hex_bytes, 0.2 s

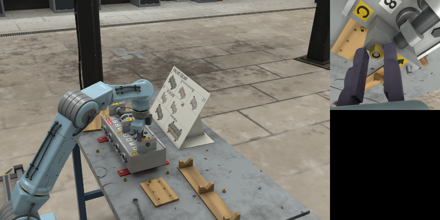R -86 740 1293, -1 100 -1, 20 1 98, 20. Base. Camera 922, 1 43 90, 100 -1 0

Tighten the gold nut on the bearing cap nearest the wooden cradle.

82F7F57FF8008122B8B82800800800
